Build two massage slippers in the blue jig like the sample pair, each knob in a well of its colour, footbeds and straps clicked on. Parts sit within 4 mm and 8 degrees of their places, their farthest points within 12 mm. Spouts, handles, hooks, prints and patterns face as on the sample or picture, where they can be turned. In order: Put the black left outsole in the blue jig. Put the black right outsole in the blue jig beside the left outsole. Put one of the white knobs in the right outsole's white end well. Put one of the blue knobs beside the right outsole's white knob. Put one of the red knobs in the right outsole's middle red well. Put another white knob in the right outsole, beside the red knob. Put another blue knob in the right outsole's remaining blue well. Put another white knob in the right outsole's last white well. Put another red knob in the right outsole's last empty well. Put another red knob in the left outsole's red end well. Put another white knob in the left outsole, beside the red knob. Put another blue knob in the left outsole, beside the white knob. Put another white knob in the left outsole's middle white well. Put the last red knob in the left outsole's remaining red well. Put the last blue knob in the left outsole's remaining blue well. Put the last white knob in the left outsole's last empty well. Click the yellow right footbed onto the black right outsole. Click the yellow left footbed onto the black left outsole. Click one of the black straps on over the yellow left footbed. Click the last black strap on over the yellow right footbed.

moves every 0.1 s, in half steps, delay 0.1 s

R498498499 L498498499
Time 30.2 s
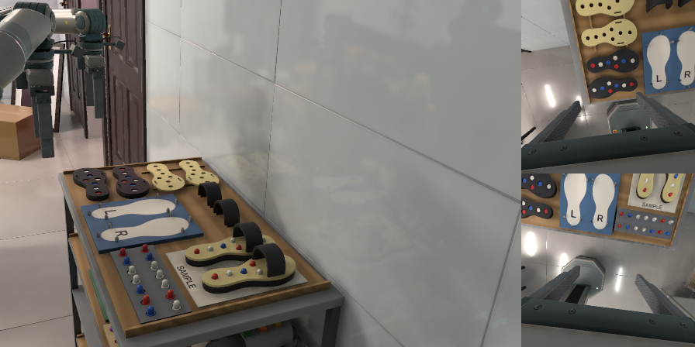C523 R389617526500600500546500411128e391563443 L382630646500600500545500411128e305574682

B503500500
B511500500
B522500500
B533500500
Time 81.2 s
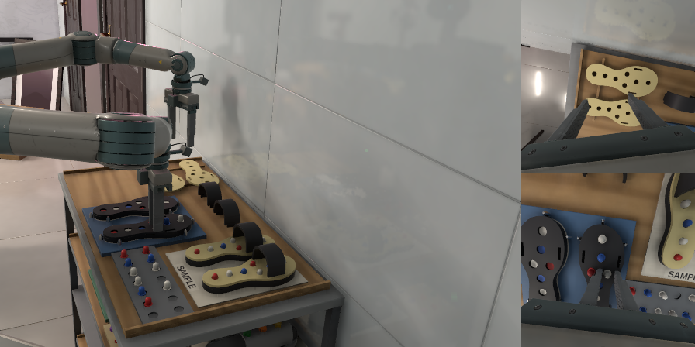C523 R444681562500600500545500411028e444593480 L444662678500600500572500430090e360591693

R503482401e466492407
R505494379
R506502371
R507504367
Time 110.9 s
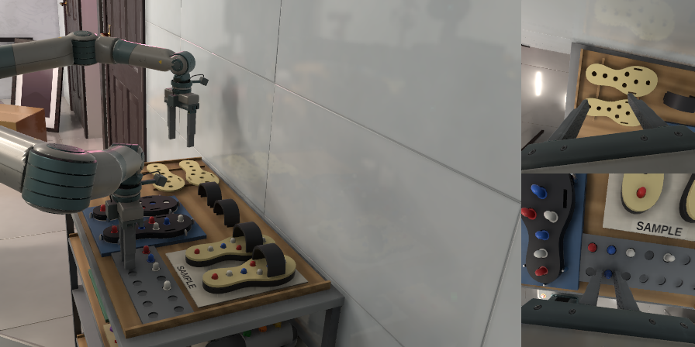C523 R434688525500600500545500411022e427598443 L444662678500600500572500430090e360591693

hold
hold
R498494499
R498472501
R496450505
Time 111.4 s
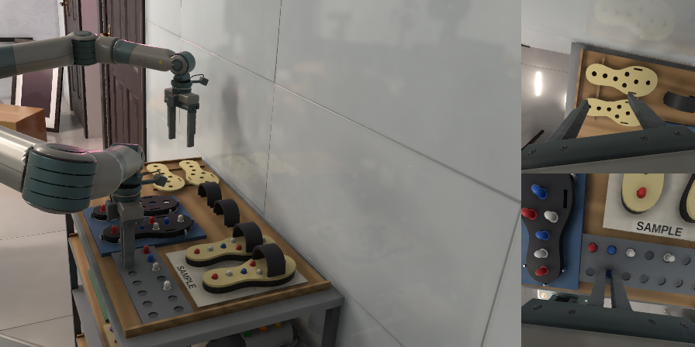C523 R434688525500600500545500411012e427598444 L444662678500600500572500430090e360591693

R491436531
R485436560e537464554
R478454593e559464594
R474472615e568470619
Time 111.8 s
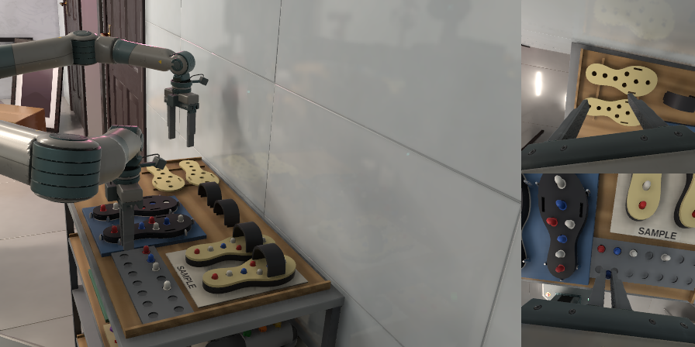C523 R432677534500600500545500411012e431592451 L444662678500600500572500430090e360590693

R468488626e568482634
R468494628e560484640
R466496628
R468498628
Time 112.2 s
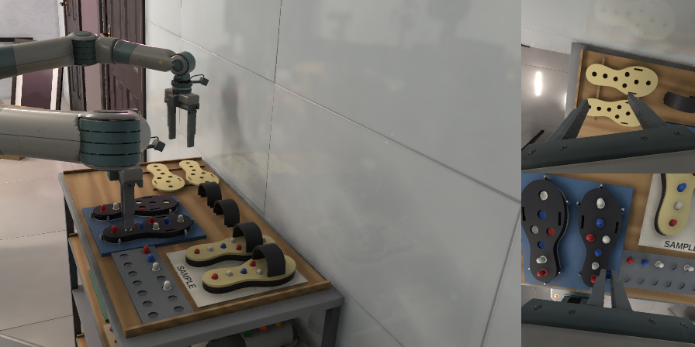C523 R427676556500600499545499411012e443589475 L444662678500600500572500430090e360591693

R468498628
R468500628e525498640
R468502628e516500642
R469508622e507506635
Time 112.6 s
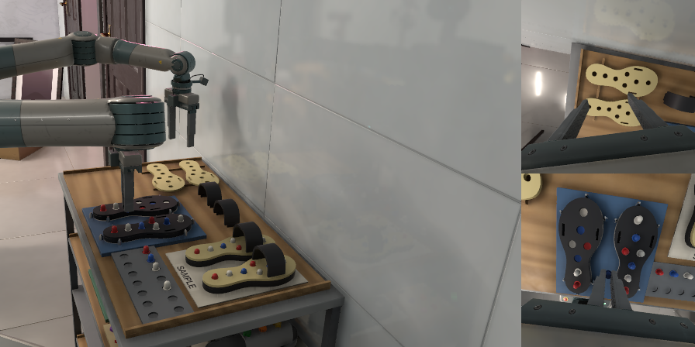C523 R422676579500600499545499411012e447588501 L444662678500600500572500430090e360591693

R476524599e502518609
R482536570
R492536537
R496528513
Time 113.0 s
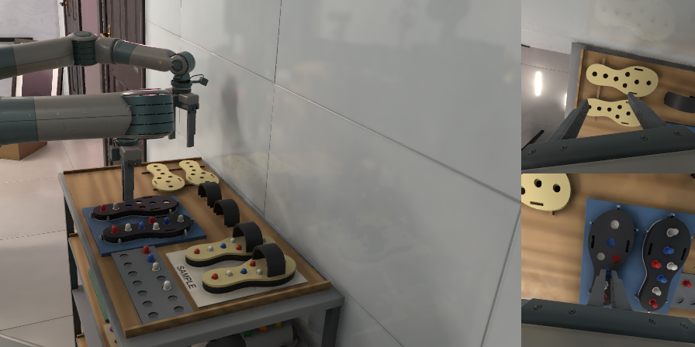C523 R418681594500600500545500411012e448591517 L444662679500600500572500430090e359591693

hold
hold
R498500499
hold
hold
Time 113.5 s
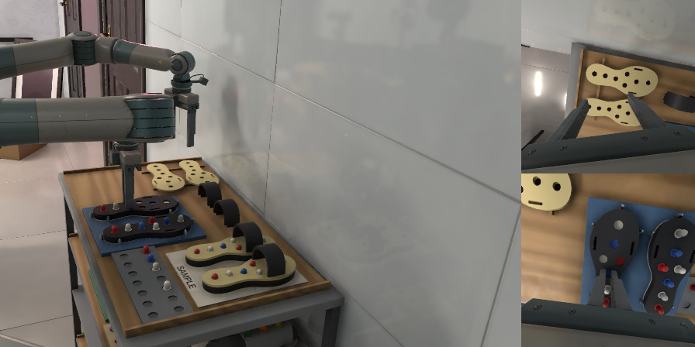C523 R418683594500600500545500411012e448593517 L444662678500600500572500430090e359591693

hold
hold
R499500498500500500516
hold
hold
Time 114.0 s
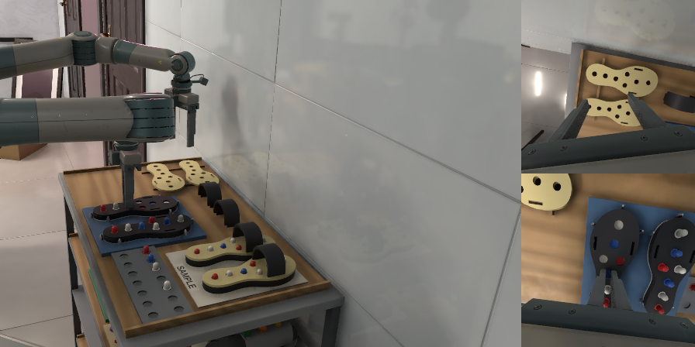C523 R418683594500600500545500411025e448593517 L444662678500600500572500430090e359591693

R498498499
R498486499
R499466498
R507450481
R521450450
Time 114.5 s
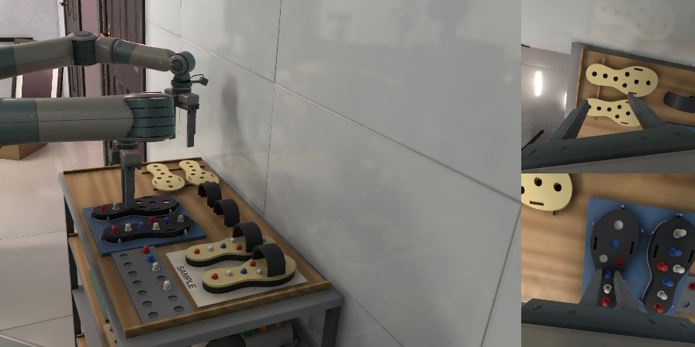C523 R418681594500600500545500411028e448592517 L444662678500600500572500430090e359591693

R533462420
R545476399
R549488387e491494371
R550496381
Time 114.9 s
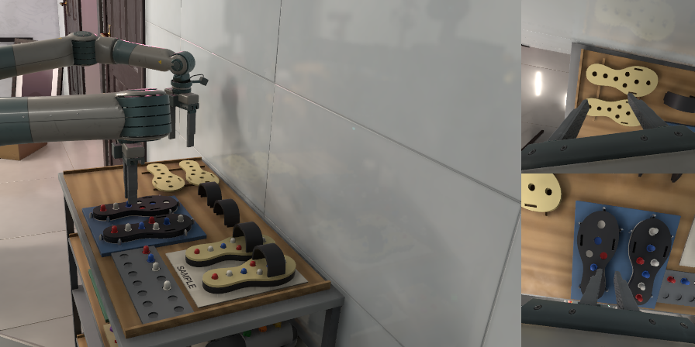C523 R424674583500600500545500411028e448588503 L444662678500600500572500430090e359591693

R550498383
R550500383
R552498384e464510378
R552498384e458508384
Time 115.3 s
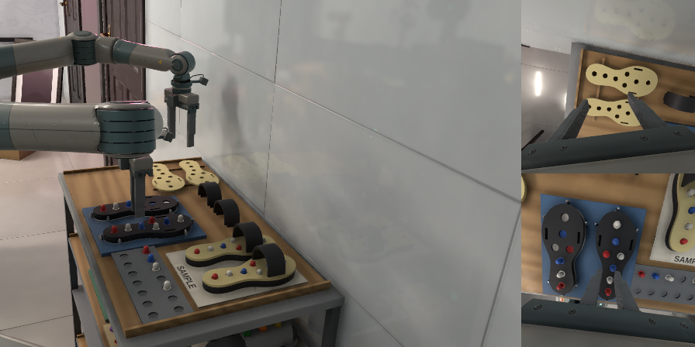C523 R434674559500600500545500411028e442589473 L444662678500600500572500430090e359591693

R552498384e453510387
R550500383e449512394
R551506386e447518400
R548516389e448520412
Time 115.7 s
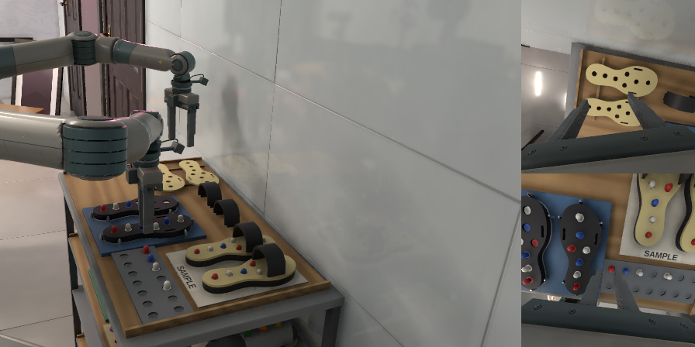C523 R442674541500600500545501411028e435590457 L444662678500600500572500430090e360591693

R541534406
R527558435
R514566466
R504558487
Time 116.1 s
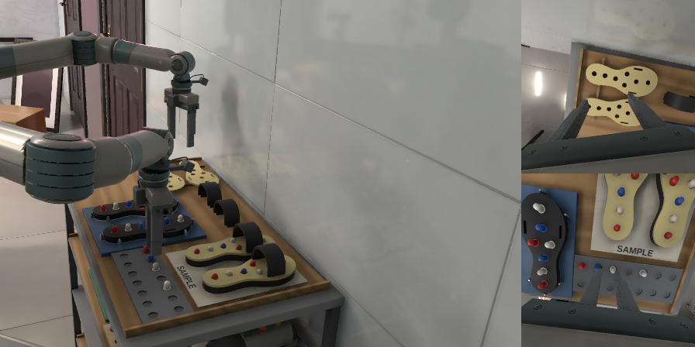C523 R451681523500600500545500411028e427596443 L444662678500600500572500430090e360591693

R499538498
R498518501
hold
hold
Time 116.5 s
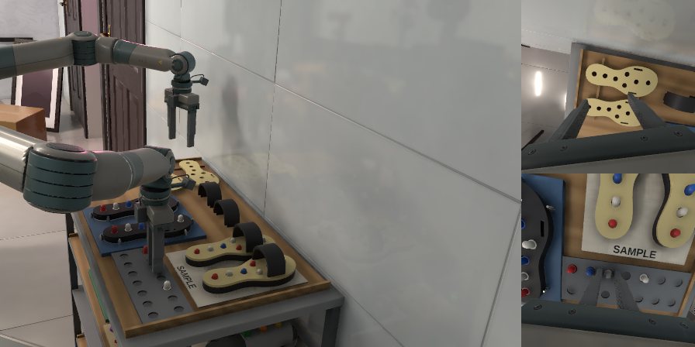C523 R451688523500600500545500411028e427598444 L444662678500600500572500430090e360591693

hold
R498498499500500500472
hold
hold
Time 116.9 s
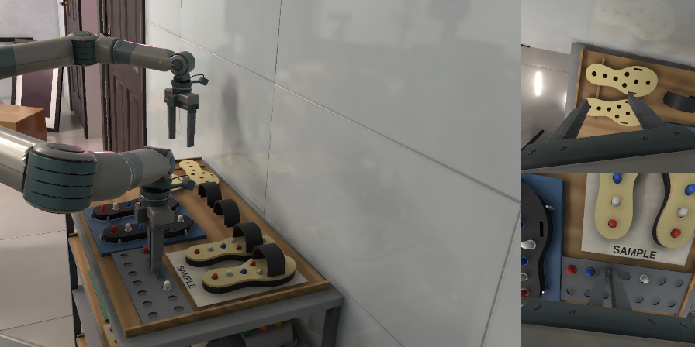C523 R451688522500600500545500411012e427598444 L444662678500600500572500430090e360591693

hold
R498484501
R498460501
R493440519
R483434545e522468533
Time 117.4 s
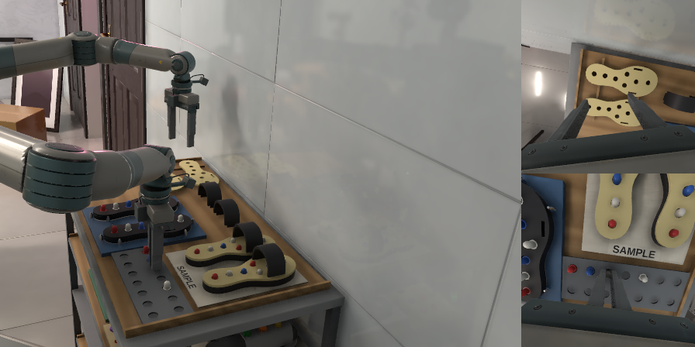C523 R451684523500600500545500411012e427596443 L444662678500600500572500430090e360591693

R469444579
R462462604
R456482618
R454492624e560484619
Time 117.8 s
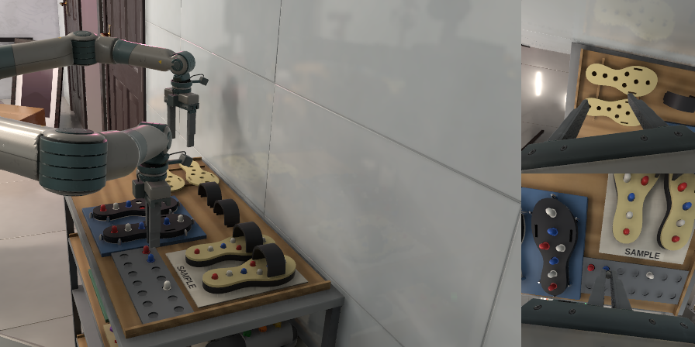C523 R447676534500600500545500411012e432592452 L444662678500600500572500430090e360591693

R454496626e555486622
R454496626e549488628
R454498626e542494630
R454500626e535496635
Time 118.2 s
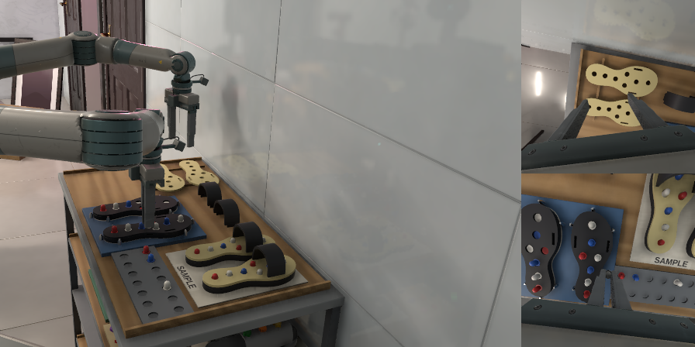C523 R440675556500600499545499411012e442589473 L444662678500600500572500430090e360591693

R454500626
R454498626
R454498624
R454504624e505508637
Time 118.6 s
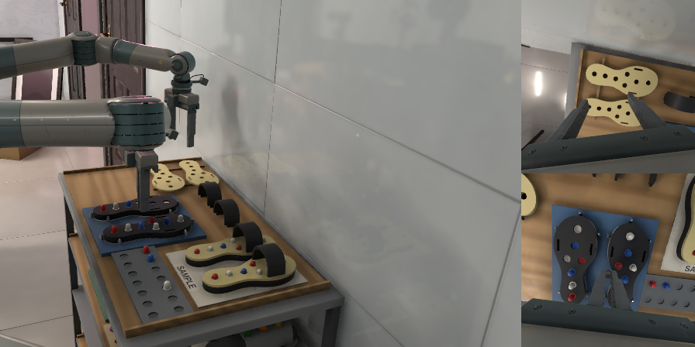C523 R432676578500600499545499411012e447589497 L444662678500600500572500430090e360591693

R459516609e499512620
R469530587
R481538553
R489532524
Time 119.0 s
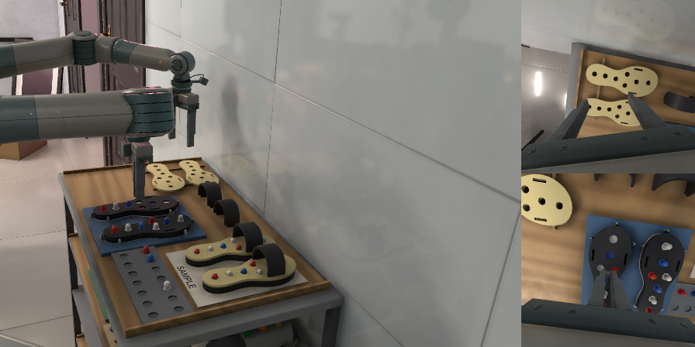C523 R425679599500600499545499411012e447591521 L444662679500600500572500430090e360591693

R496520507
R498510499
hold
hold
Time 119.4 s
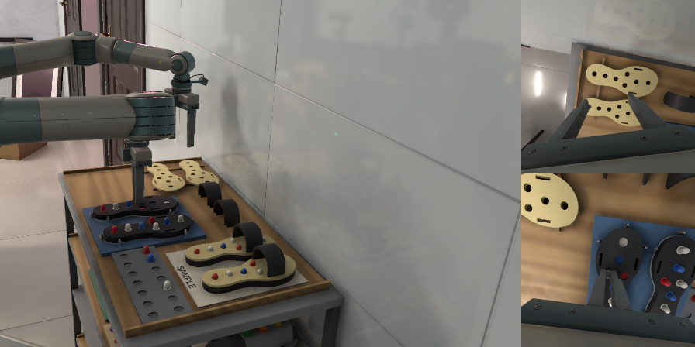C523 R424683601500600500545500411012e447593522 L444662678500600500572500430090e359590693

hold
R499500498500500500516
hold
hold
hold
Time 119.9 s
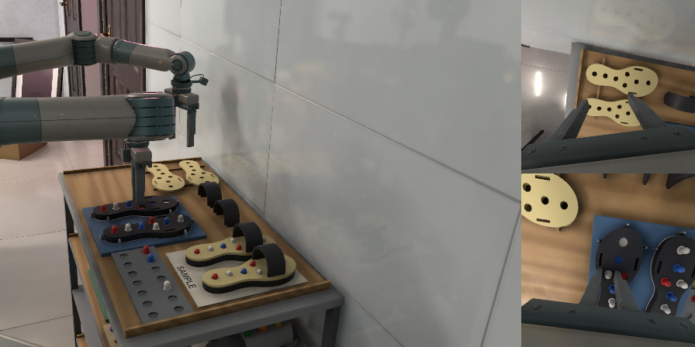C523 R424683601500600500545500411028e447593522 L444662678500600500572500430090e359591693

R499488498
R499468496
R505458476
R514464444
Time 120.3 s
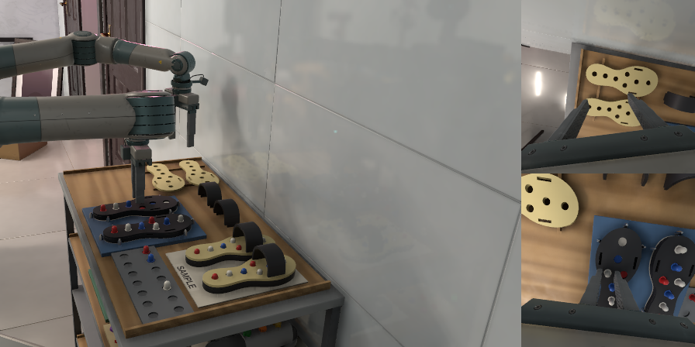C523 R424679600500600500545500411028e447591521 L444662679500600500572500430090e359590693

R526478410
R530490386e501494386
R535498377e496496376
R535500375e489500370
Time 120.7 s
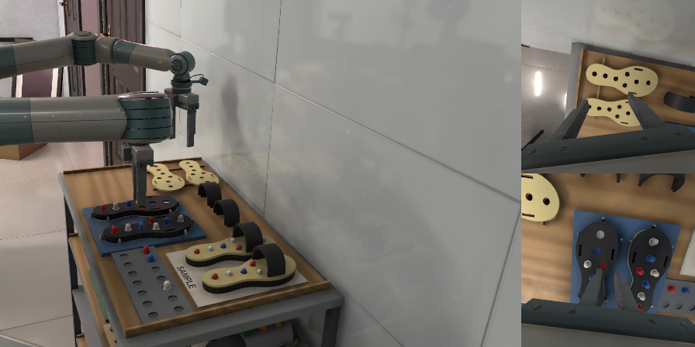C523 R429677582500600500545500411028e448589501 L444662678500600500572500430090e359591693

R534502374e482506372
R534502374e475506368
R534502374
R533506376
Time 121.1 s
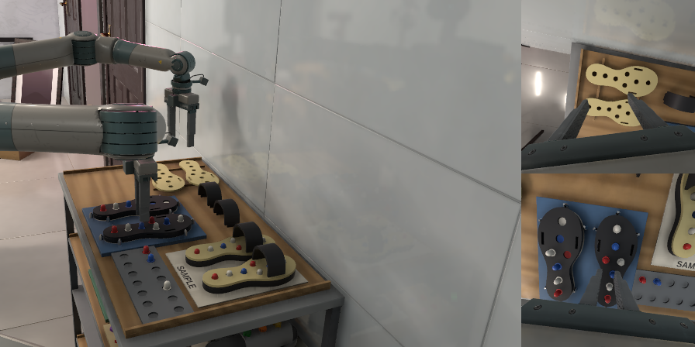C523 R436677560500600501545501411028e443590477 L444662678500600500572500430090e359591693

R530520386
R527538406
R517550432
R508550465
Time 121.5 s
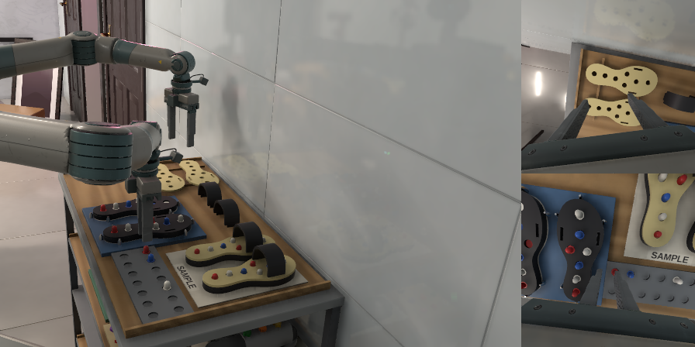C523 R441683543500600500545501411028e437595460 L444662678500600500572500430090e360591693

R501536488e501512498
hold
R498504501
hold
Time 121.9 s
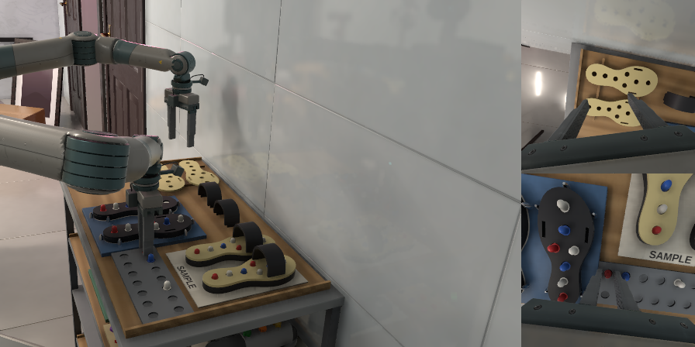C523 R442688541500600500545500411027e437596459 L444662678500600500572500430090e360591693

hold
hold
R498500501500500500472
hold
hold
